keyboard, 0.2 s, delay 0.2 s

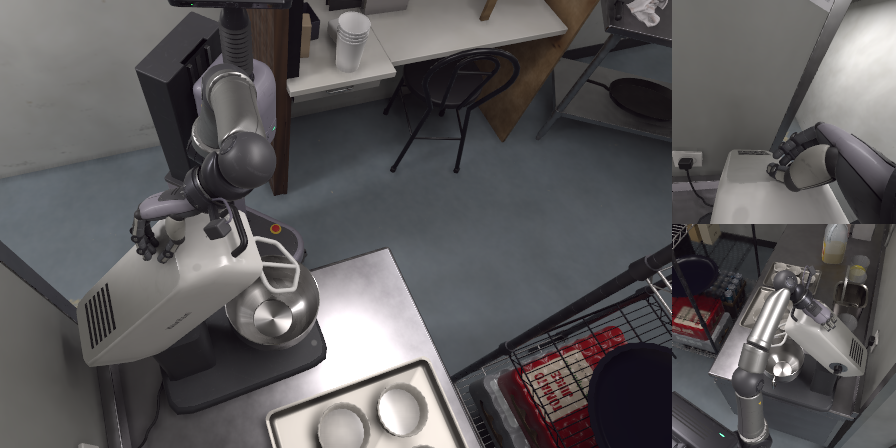R -180 616 281, -17 88 -45, -97 -7 23, 7, tips 15 32 103, 18 51 105, 3 52 105, -10 53 103. Camera 2035, 10 87 49, 99 -12 0

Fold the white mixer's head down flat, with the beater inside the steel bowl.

> d33 f22 w11 e1 j1 z8 thumb 0 -1 0
